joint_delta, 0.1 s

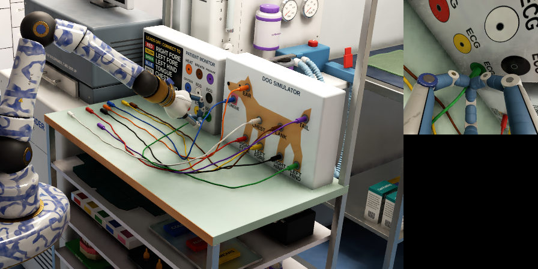R joints -37 19 -56 115 100 22 -37, 643 -74 57, 81 -2 -58, 28 -87 41, 2, tips 0 -10 133, 4 3 130, -10 6 133. Torso joints 370. Base. Camera -544 -1580 842, 57 72 -40, 80 -60 5

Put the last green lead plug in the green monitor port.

R500500500501500499499498t500504498i501499500m504497497 B500500500
